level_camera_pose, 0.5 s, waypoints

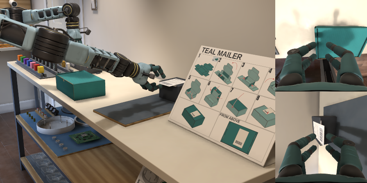R 81 346 1361, 70 42 58, -33 91 -27, 24, tips 19 -20 131, 19 20 131, -19 20 131, -19 -20 131. L -306 301 1660, 4 100 -6, 52 -7 -85, 23, tips 19 20 131, 19 -19 131, -19 -20 131, -19 19 131. Base. Camera 1275, 0 28 96, 100 1 0
R520587590570542558467591473024t500500500i500500500m500500500r500500500 L423575665504600494552493415023t500500500i500500500m500500500r500500500 B500500500

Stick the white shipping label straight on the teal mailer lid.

R527592595570542558468591473025i500501500m500501500r500499500 L424575665504600494552493415023
